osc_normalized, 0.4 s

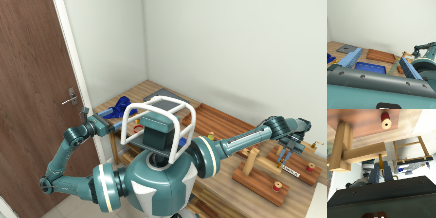R -28 -630 1067, -29 61 -73, -88 -47 -5, 13. L 303 104 1326, 41 -91 -7, -91 -41 6, 110. Base. Camera -484 168 1944, 75 -27 -61, -35 -94 -1

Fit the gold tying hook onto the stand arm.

[-0.001, 0.001, -0.025, 0.000, 0.000, 0.000, 1.00, 0.000, 0.000, 0.000, 0.000, 0.000, 0.000, -1.00, 0.000, 0.000, 0.000]
